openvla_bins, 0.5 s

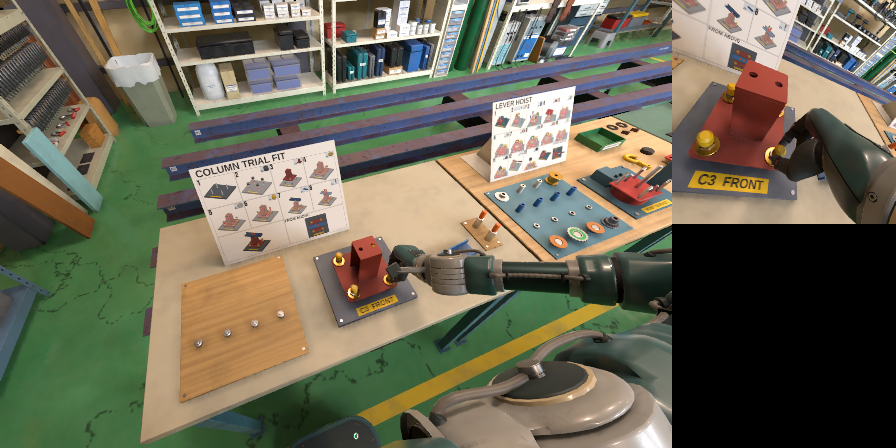R 153 135 700, -20 63 75, -9 -78 62, 5, tips 16 32 124, 16 60 125, 7 45 63, -10 43 56, -22 42 51. Base. Head -20 49. Camera 1557, 0 -65 -76

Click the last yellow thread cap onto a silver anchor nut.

128 131 132 128 128 128 0 130 140 121 131 116 120 128 128 129 128 128 128 128 128 128 128 128 128 128 128
